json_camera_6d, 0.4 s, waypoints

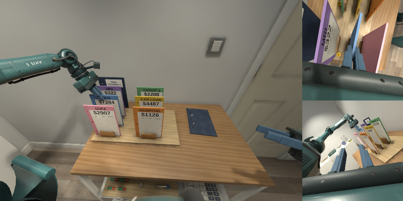R 331 92 328, -92 -29 26, 32 -19 93, 32. L -245 -16 563, 45 73 52, -6 60 -79, 5. Base. Head 17 37. Camera 1336, 0 -80 -60
{"right": {"position": [0.331, 0.092, 0.328], "rotation": [0.219, -0.939, -0.267, 0.321, -0.189, 0.928], "gripper": 0.032}, "left": {"position": [-0.245, -0.016, 0.563], "rotation": [0.891, -0.324, -0.317, -0.063, 0.604, -0.795], "gripper": 0.005}, "base": [0.000, 0.000, 0.000], "head": [0.301, 0.648]}

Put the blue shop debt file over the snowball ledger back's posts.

{"right": {"position": [0.241, 0.061, 0.333], "rotation": [0.431, -0.901, 0.058, -0.033, 0.049, 0.998], "gripper": 0.032}, "left": {"position": [-0.245, -0.137, 0.472], "rotation": [0.891, -0.324, -0.317, -0.063, 0.604, -0.795], "gripper": 0.000}, "base": [0.000, 0.000, 0.000], "head": [0.298, 0.646]}
